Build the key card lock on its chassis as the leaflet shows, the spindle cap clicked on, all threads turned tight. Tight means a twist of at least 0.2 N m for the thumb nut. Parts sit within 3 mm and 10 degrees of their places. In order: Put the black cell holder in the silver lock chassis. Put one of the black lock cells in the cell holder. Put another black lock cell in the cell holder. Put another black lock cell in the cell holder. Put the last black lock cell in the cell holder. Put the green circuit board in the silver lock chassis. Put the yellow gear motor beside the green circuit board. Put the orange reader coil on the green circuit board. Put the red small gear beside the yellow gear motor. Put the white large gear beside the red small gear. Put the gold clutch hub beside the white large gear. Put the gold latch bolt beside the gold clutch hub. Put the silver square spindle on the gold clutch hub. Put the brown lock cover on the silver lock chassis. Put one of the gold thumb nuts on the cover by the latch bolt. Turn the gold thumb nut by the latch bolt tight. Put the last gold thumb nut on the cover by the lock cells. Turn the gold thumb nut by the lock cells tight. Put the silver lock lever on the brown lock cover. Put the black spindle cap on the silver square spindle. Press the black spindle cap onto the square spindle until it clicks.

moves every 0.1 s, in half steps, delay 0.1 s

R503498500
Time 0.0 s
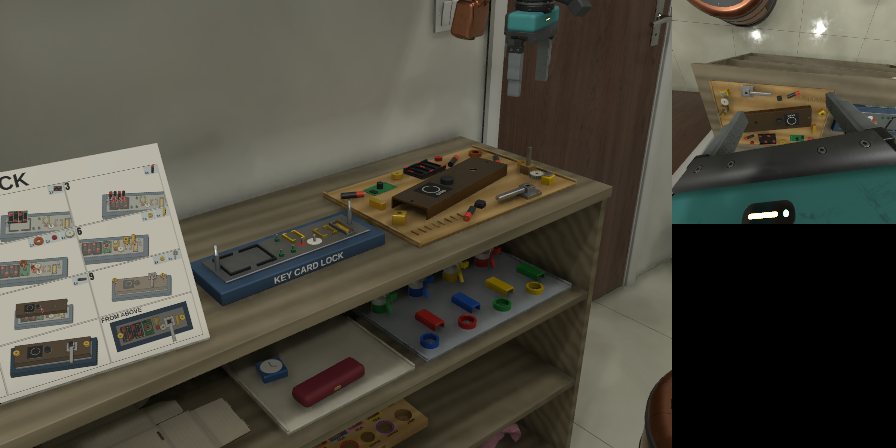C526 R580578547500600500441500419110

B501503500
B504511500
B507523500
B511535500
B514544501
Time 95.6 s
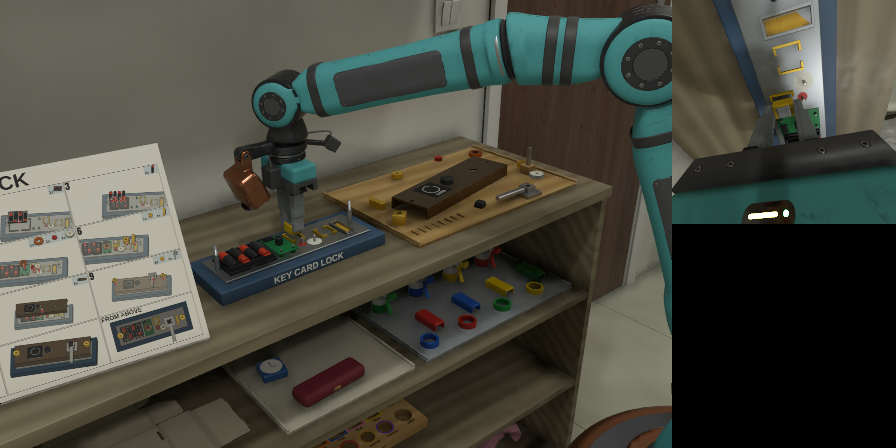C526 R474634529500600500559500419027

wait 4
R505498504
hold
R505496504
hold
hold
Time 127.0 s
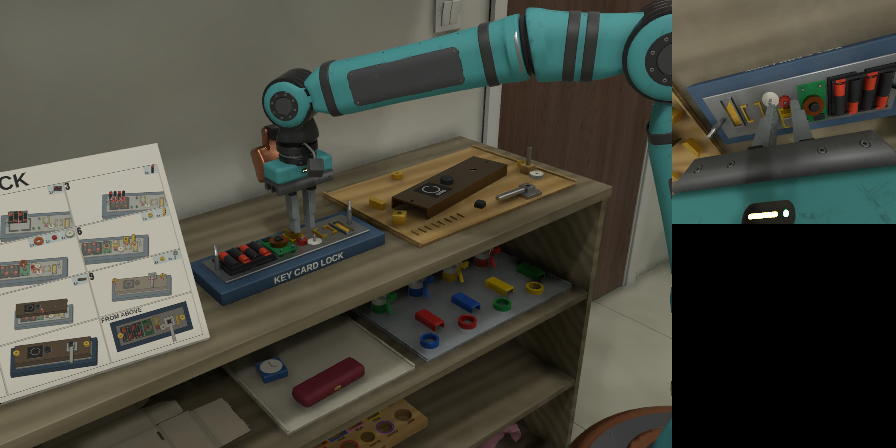C526 R479630523500600500419500441020

R569468545
R596484562500504500500
R615494573500504500500
R625496579500506500500
R628496582
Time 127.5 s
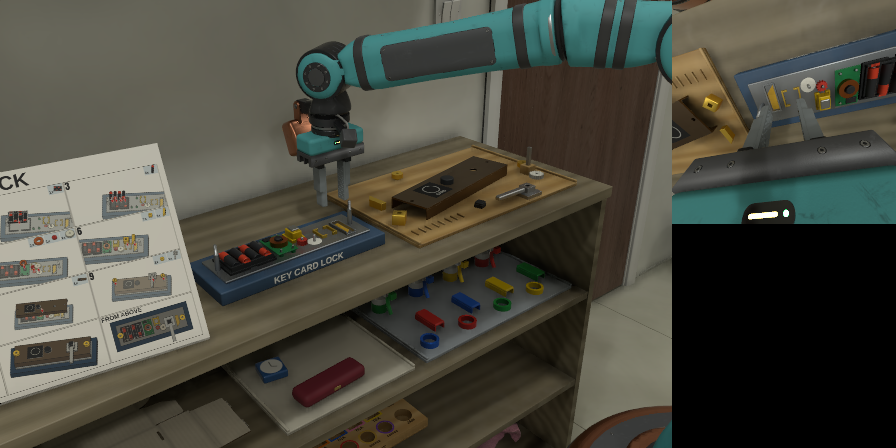C526 R496623534500600500418500443036

R629498584500504500500
R629498584500504500500
R629498584501504498500
R630498583501504498500
R629498584501504498500
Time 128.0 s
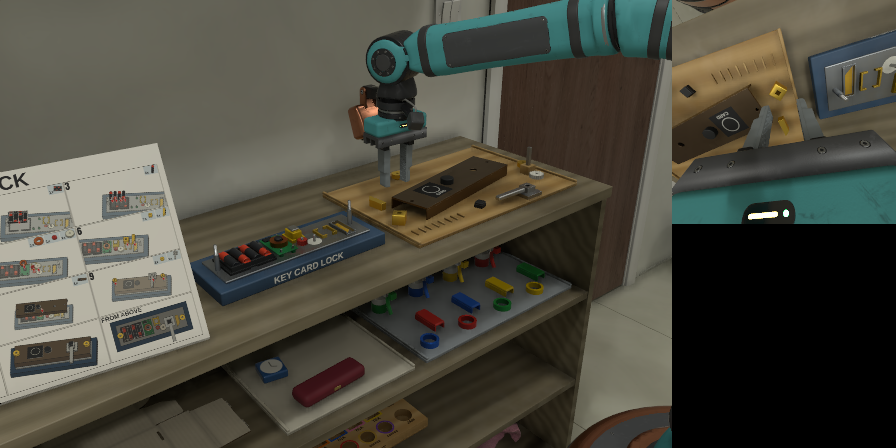C526 R525623553499600499416499446036

R630498583501506498500
R628498583
R627498583501504498500
R630498583501504498500
R629498584501504498500
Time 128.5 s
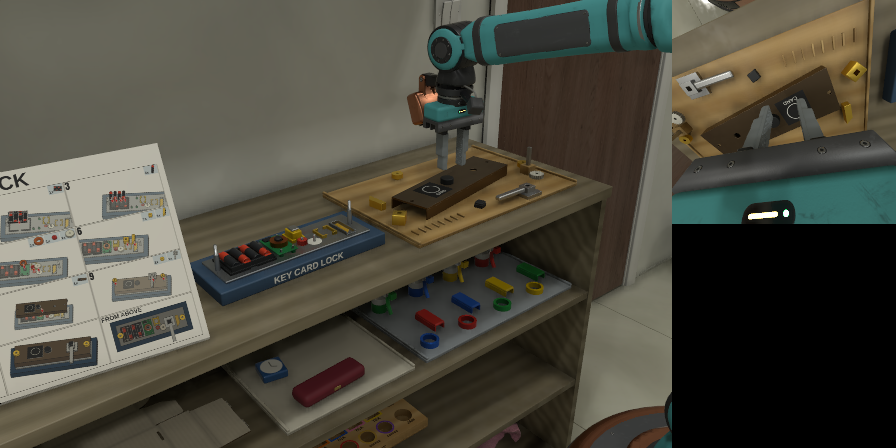C526 R554623572500600499414499449036

R630500583501504498500
R628498583503504499500
R626502581503506499500
R624506581
R613518573501504498500
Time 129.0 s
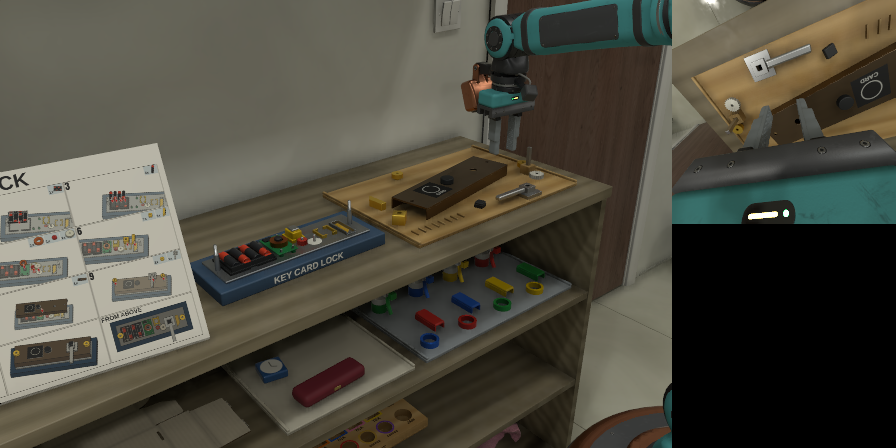C526 R584623592499600499412499452036

R596530563
R570542544501502498500
R544546528
R522546514
R509542505
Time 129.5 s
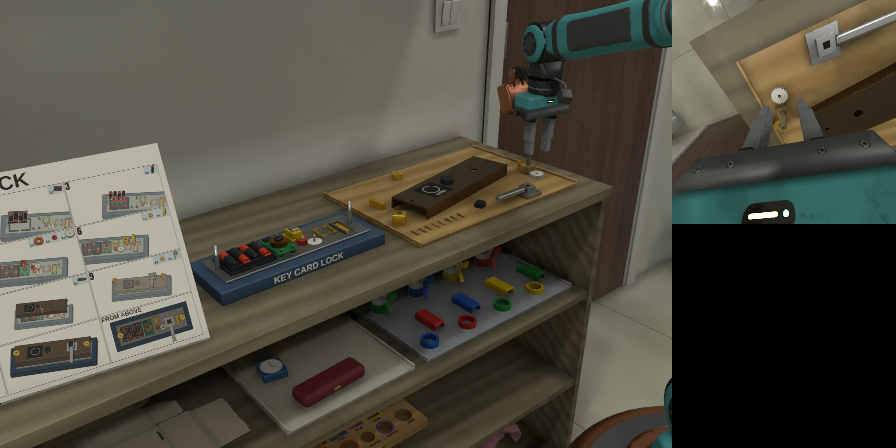C526 R604631605499600499411499454036

R503534499501500498500
R499524497
R499514497
R499508497
hold
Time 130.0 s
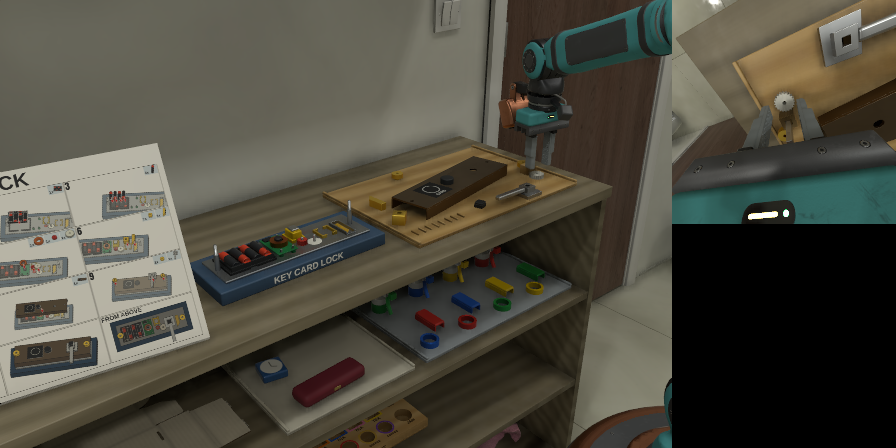C526 R605639606500600500411500454036

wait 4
R500498496
R498498495
hold
hold
hold
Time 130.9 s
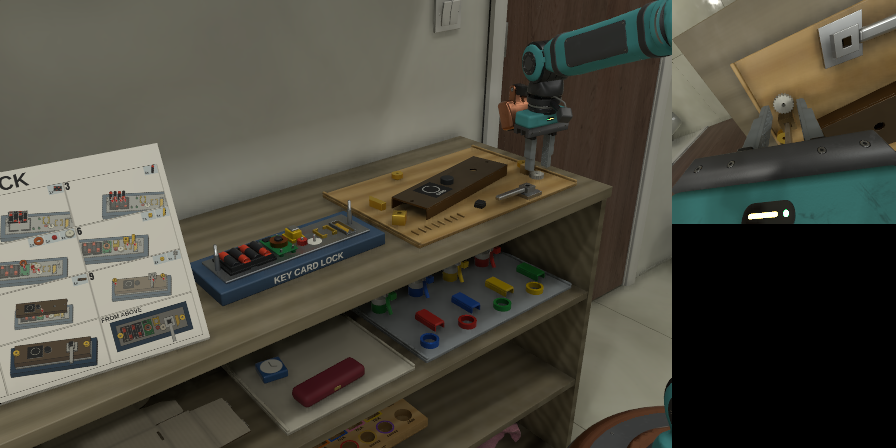C526 R604639605500600500411500454036

R501502498
R501508498
R501514498
R499518497
R499516497
R499514497500500500497
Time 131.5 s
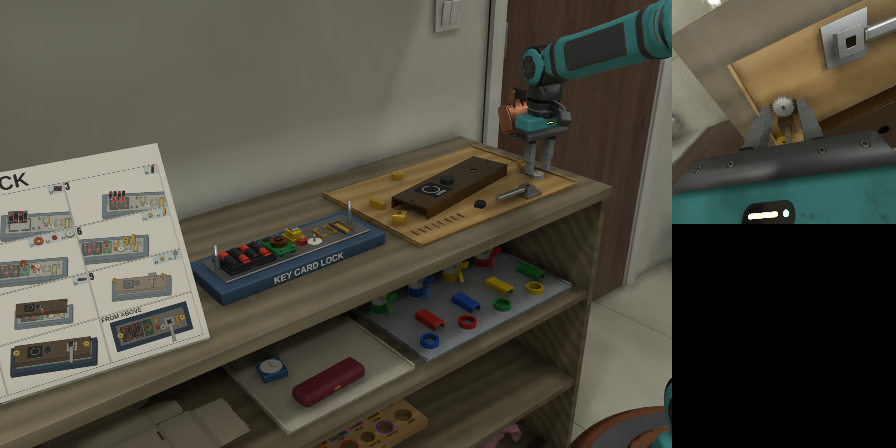C526 R604642605500600500411500454036

R501508498
R501502498500500500484
hold
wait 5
R501492498
R501480498
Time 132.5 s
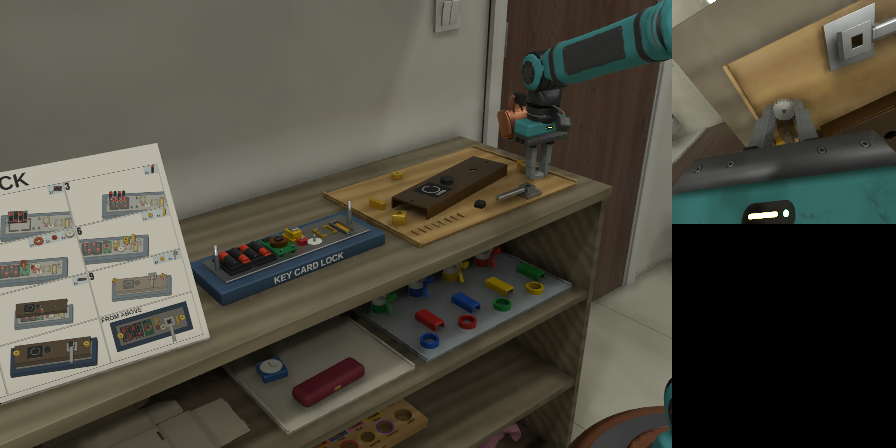C526 R604644605500600500411500454027

R499458497
R498436495
R488420489500496500500
R474418480500490500500
R447428463500480500500
